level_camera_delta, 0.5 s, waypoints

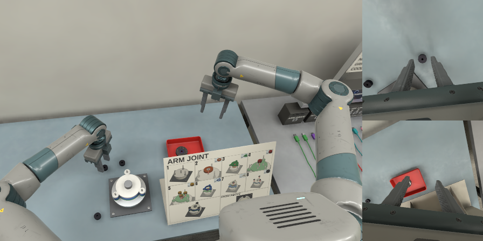R 202 851 675, 0 100 0, 94 0 -33, 68. L -228 1033 515, 0 100 -1, 28 0 96, 44. Base. Camera 1079, 7 80 59, 100 -9 0

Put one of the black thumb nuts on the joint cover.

R500500500500500500500 L500532500 B500500500
